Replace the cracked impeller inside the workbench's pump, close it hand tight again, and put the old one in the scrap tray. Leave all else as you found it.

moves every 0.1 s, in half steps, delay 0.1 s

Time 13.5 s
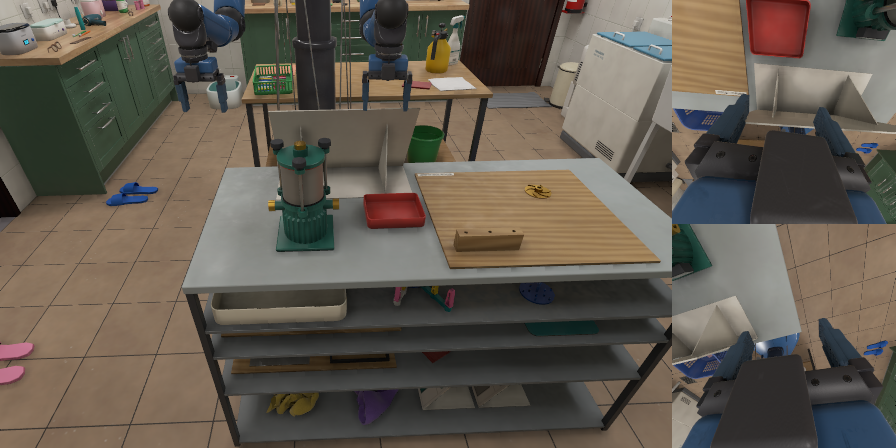C536 R411603517500600500400500506094e416565594 L532602514500600500400500506094e529567591

hold
R498496515496502500500 L500496512496498500500
R492490537487504502500 L501492531487496499500
R486484561480504502500 L502486552479496500500
R483478578473506503500 L504480569474494501500
R481476586470508504500 L503478575471492502500
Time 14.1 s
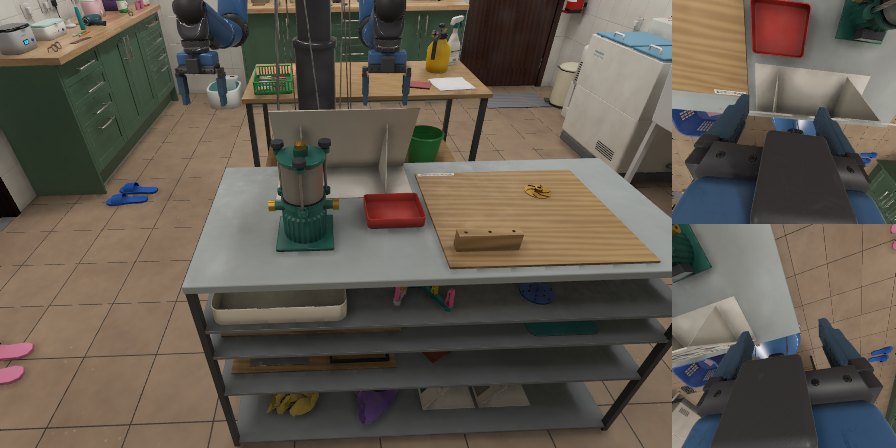C536 R409601526499599489400500509094e416571604 L532600522501599488400501503094e529572600

R481476586472508505500 L503478575472492500500
R481476581473508503500 L503480571472492500500
R481478577473506503500 L503482566472492500500
R484482564477506503500 L503484555478494499500
R488486549485506503500 L503488543484496500500
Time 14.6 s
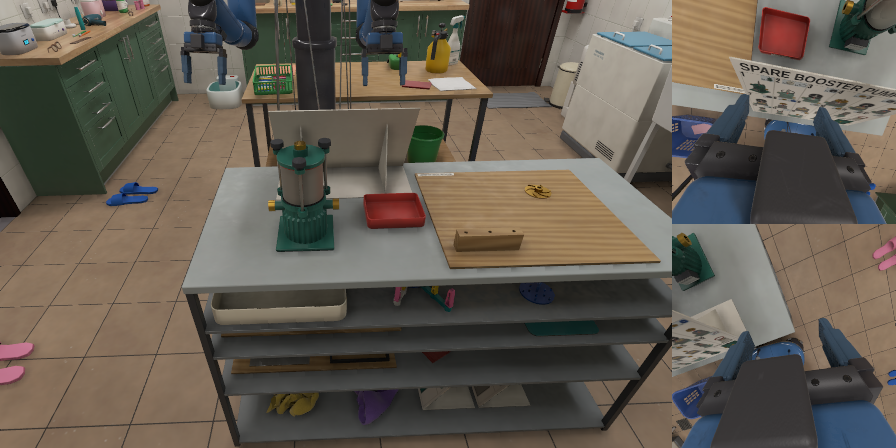C536 R404594549494593463401500516094e418580636 L533594542502592462400500495094e528581630

R493492528490502501500 L502494524490498501500
R497498510 L500498507
hold
hold
hold
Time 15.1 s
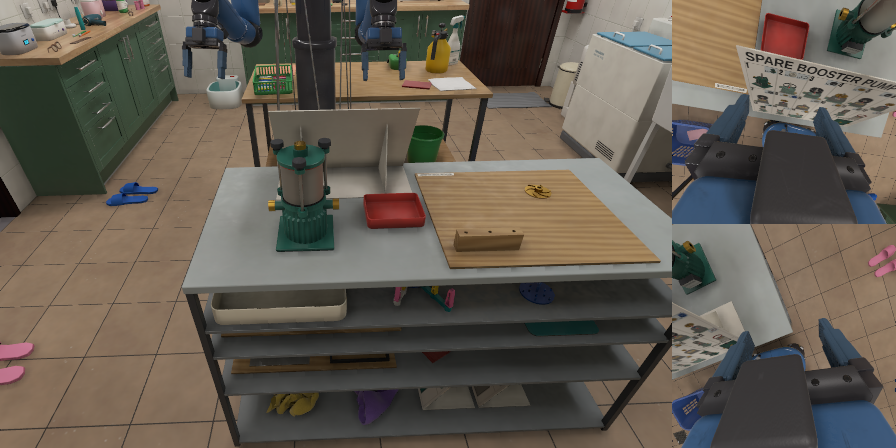C536 R402593554493590457402500517094e419581646 L533593546502590456400500494094e527581641

hold
hold
R500498504 L500498504
R501500503
hold
